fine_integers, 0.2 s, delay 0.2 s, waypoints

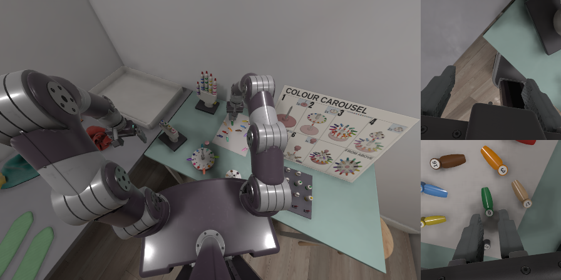R 564 -232 35, 0 0 -100, 13 99 0, 23. L 378 300 183, 1 0 -100, 0 -100 0, 94. Base. Camera 10 -9 747, 50 -7 -86, -14 -99 0
56395,-23204,3453,-2047,-31312,-48,2326,37804,29957,18274,-31385,8,-116,9400,0,0,0

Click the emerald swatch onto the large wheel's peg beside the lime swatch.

56395,-23204,1853,-2051,-31318,-47,2326,37816,29994,18263,-31410,6,22,9400,-5,26,1
